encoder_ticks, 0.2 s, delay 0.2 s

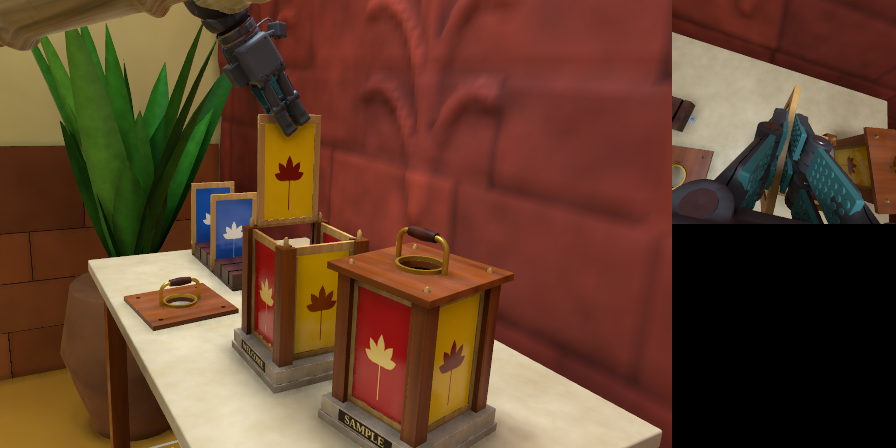R joints 109 37 85 128 -111 -86 -89, 663 -28 1163, 59 0 -80, 0 -100 1, 5. Torso joints 689. Base. Camera 223 -915 1233, 50 83 -24, 86 -51 5
3286,2470,3013,3500,787,1064,1041,5,689,0,0,2048

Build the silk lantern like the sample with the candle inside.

3274,2470,3014,3502,774,1062,1043,0,690,0,0,2048
